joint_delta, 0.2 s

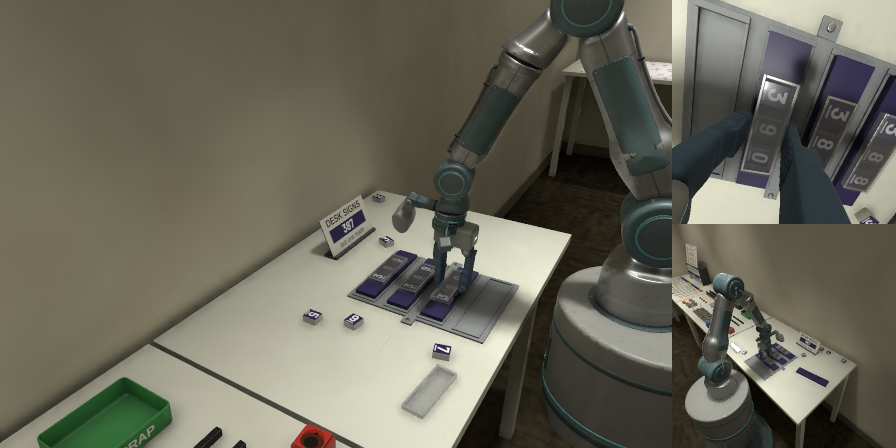R joints -13 21 135 -4 22 103, 400 81 38, 3 -2 -100, 100 7 3, 39. Torso joints 75. Base. Camera -32 1035 678, 54 -72 -44, -80 -60 -1

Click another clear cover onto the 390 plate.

R500501504491494508491 B500500500
